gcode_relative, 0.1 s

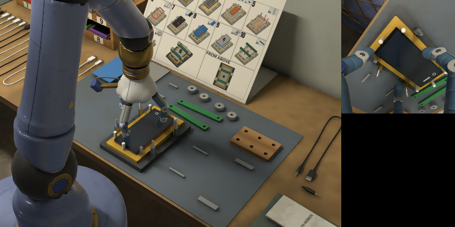R 376 71 80, -1 0 -100, 97 23 -1, 87, tips 0 -51 146, 45 26 147, -44 26 147. Base. Camera -268 -530 865, 60 47 -65, 63 -78 2

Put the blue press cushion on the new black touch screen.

G91 G1 X7.1 Y9.5 Z5.8 A0.0 B0.0 C0.0 S90.5
